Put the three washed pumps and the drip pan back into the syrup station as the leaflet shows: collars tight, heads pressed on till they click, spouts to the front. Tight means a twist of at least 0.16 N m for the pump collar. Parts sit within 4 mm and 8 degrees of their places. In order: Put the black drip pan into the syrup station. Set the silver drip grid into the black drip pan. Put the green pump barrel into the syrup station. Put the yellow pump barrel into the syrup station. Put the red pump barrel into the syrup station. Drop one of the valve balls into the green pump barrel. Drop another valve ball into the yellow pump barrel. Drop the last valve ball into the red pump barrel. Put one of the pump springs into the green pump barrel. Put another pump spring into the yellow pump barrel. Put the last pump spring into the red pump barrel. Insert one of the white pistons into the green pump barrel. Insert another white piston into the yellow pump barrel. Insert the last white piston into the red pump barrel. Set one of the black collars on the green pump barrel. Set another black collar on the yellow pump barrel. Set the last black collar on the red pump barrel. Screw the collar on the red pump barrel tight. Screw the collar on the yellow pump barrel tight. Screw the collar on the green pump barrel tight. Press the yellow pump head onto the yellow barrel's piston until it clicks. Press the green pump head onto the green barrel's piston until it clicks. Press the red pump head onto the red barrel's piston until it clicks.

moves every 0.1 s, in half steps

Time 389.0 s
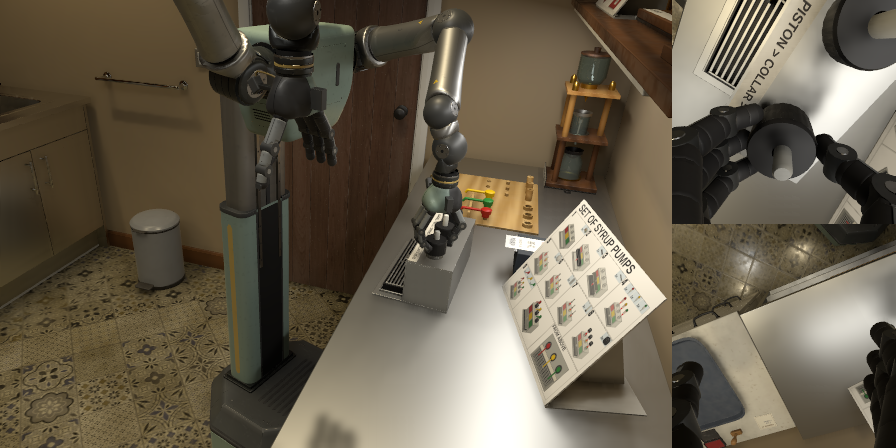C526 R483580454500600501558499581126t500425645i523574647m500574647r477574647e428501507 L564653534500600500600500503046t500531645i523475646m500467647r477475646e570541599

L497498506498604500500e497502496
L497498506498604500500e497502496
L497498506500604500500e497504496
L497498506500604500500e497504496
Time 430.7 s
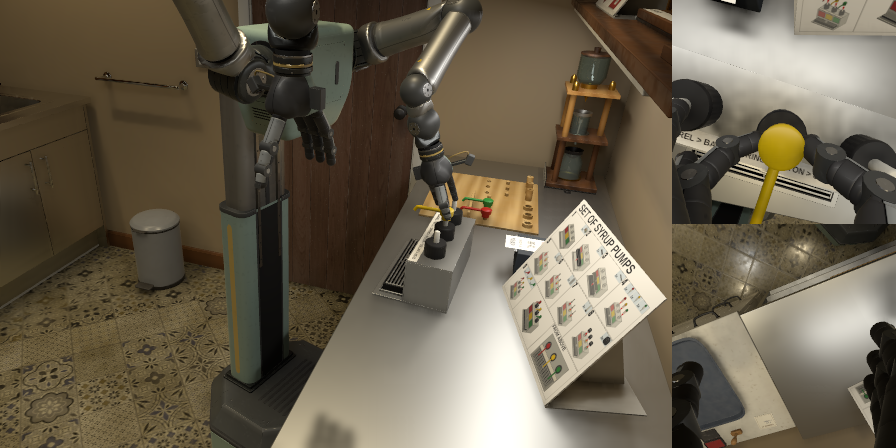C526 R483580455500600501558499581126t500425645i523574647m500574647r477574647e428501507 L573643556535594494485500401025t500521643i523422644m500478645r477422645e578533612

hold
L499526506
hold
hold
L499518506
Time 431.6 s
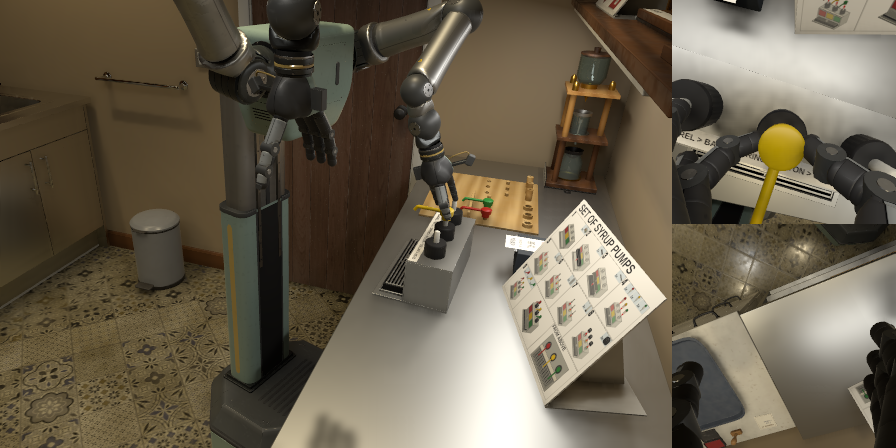C526 R483580454500600501558499581126t500425645i523574647m500574647r477574647e428501507 L573643556534594495485500401025t500521643i523422644m500478645r477422645e578533612

L499492506
L499490506
hold
hold
Lt500479491m500534484
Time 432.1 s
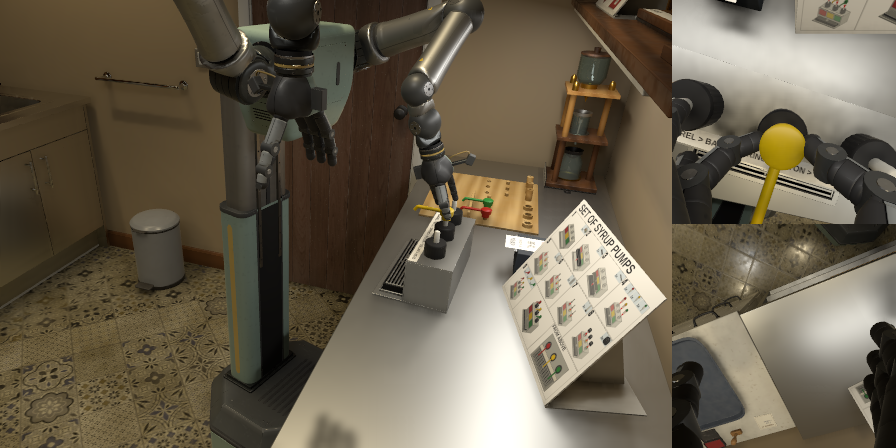C526 R483580454500600501558499581126t500425645i523574647m500574647r477574647e428501507 L573643556534594495485500401026t500522643i523422644m500478646r477422645e578533612

L499490504t500499500m500501500
Lt500501500m500500501
L499490504m500499500
Lt500499499
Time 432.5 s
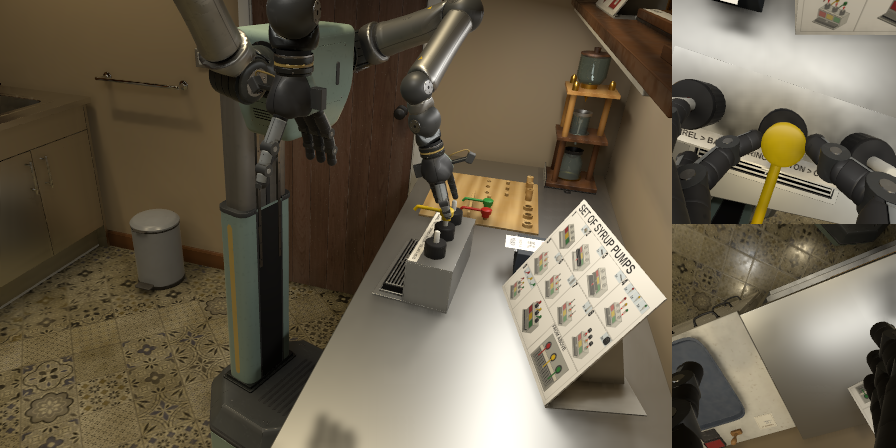C526 R483580455500600501558499581126t500425645i523574647m500574647r477574647e428501507 L573642557534594495485500401031t500525644i523422644m500476647r477422645e578532612

L501494504t500500499i500498499m500499499r500498499
Lt500503499i500495498m500495499r500495498
Lt500508500i500486493m500491499r500487493
Lt500510501i500484491m500493500r500486492
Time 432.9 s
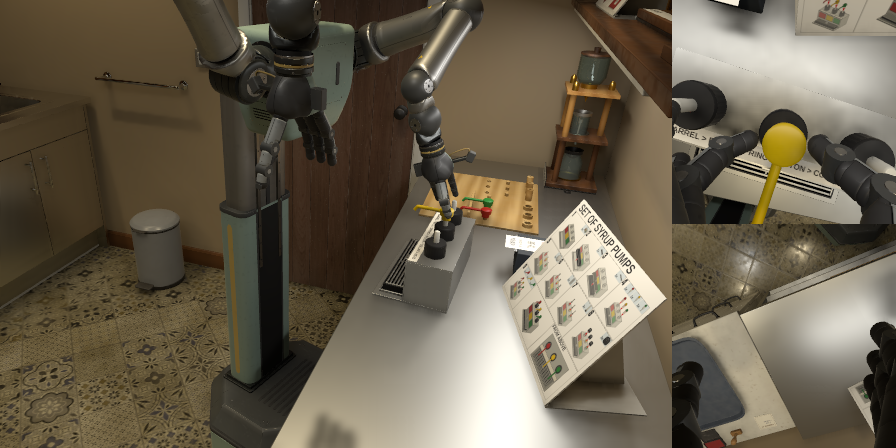C526 R483580455500600501558499581126t500425645i523574647m500574647r477574647e428501507 L573641557534594495485500401041t500530643i523413641m500470646r477414641e578532613

Lt500506502i500487491r500487491
L498496502i500489492m500499501r500488491
L498478502i500492494r500491493
L501458504i500494496
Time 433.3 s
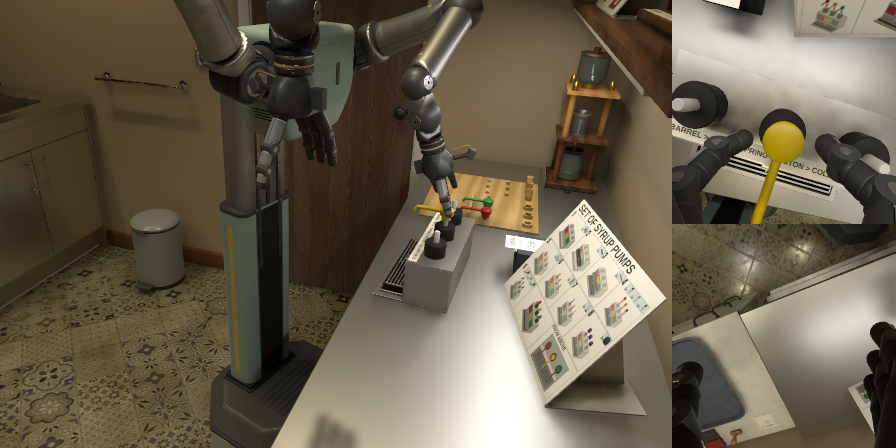C526 R483580455500600501558499581126t500425645i523574647m500574647r477574647e428501507 L573638557534594495485500401048t500534645i523399631m500468647r477400631e578530613

L506450515500496502500i500497498r500496497
L514454530500492502500
L525474553501492504500
L540492575501490504500e531492566
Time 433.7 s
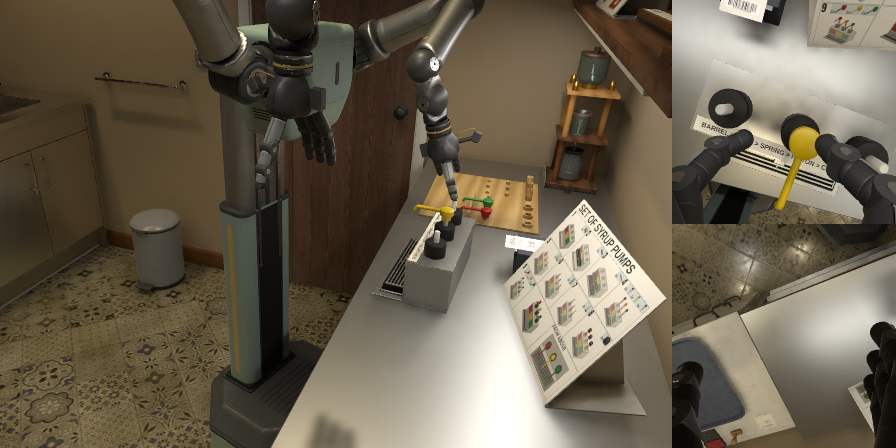C526 R483580455500600501558499581126t500425645i523574647m500574647r477574647e428501507 L577631565532595497490500400048t500534645i523398630m500468647r477397629e581525622

L549510590501486504500e536502576
L551522596501486504500e539512581
L549530596501486506500e538520584
L549530596501486506500e534522586
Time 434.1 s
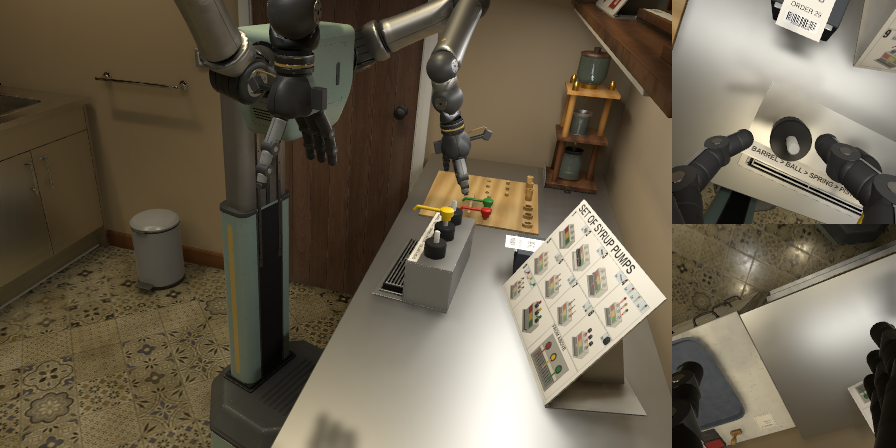C526 R484580455500600501558499581126t500425645i523574647m500574647r477574647e428501507 L588636585529596500501500400048t500534645i523398629m500468647r477397629e589527640

L549530594501486504500e528526587
L549532594501486504500e524530592
L549532592499486504500
L551530594499486504500e516550605
